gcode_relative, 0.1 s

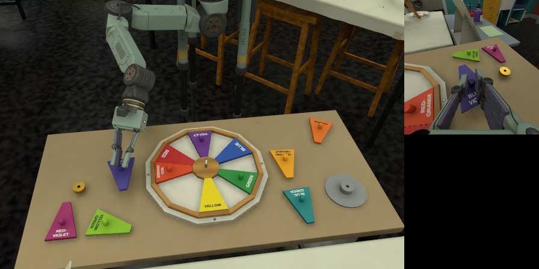R 921 -165 77, 82 -7 -56, -8 -100 0, 15. Base. Camera 1513 145 830, -69 -9 -72, -14 99 0

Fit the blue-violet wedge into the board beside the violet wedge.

G91 G1 X-10.8 Y16.7 Z9.5 A0.0 B0.1 C-2.2 S7.8
